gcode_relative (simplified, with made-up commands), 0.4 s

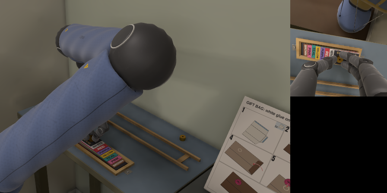R 491 -47 55, 1 0 -100, -36 93 -1, 8, tips 0 -16 176, 15 11 178, -15 18 178. Base. Camera 90 -1007 775, 46 74 -48, 86 -51 4

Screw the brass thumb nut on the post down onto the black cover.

G91 G1 X-1.8 Y1.4 Z0.1 A0.3 B0.0 C-40.5 S0.0
